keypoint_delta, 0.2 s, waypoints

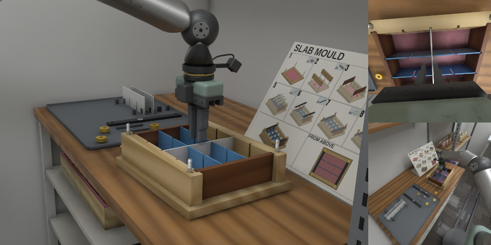R 34 304 931, 1 100 0, 56 0 -83, 18. Base. Camera 400, 0 29 96, 100 -2 0

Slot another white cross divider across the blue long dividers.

R487479537495501501506501498 B500500500
